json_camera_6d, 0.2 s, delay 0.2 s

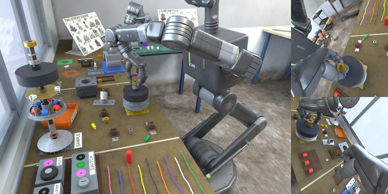R -112 -250 1131, -1 87 50, -63 38 -68, 11, tips 15 28 124, 15 65 125, 6 43 74, -10 40 66, -21 39 59. L -43 -70 943, -1 87 50, -89 -23 39, 27, tips 16 -23 125, 24 -65 126, 6 -66 126, -10 -41 66, -22 -39 60. Base. Camera 555, 1 -87 -50
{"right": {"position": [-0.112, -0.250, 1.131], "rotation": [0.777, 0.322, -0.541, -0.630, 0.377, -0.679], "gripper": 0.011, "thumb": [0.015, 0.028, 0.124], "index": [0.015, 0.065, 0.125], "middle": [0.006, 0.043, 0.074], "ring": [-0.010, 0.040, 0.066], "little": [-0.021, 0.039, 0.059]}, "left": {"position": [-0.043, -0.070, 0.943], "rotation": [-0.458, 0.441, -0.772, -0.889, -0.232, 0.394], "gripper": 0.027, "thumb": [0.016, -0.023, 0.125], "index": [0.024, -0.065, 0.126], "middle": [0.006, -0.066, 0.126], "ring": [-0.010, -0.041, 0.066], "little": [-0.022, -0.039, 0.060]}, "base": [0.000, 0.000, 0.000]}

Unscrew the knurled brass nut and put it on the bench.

{"right": {"position": [-0.113, -0.250, 1.131], "rotation": [0.777, 0.322, -0.541, -0.630, 0.377, -0.679], "gripper": 0.011, "thumb": [0.015, 0.028, 0.124], "index": [0.015, 0.065, 0.125], "middle": [0.006, 0.043, 0.074], "ring": [-0.010, 0.040, 0.066], "little": [-0.021, 0.039, 0.059]}, "left": {"position": [-0.044, -0.070, 0.943], "rotation": [-0.438, 0.443, -0.782, -0.899, -0.230, 0.373], "gripper": 0.010, "thumb": [0.016, -0.042, 0.121], "index": [0.023, -0.057, 0.124], "middle": [0.006, -0.060, 0.123], "ring": [-0.010, -0.041, 0.063], "little": [-0.021, -0.039, 0.057]}, "base": [0.000, 0.000, 0.000]}
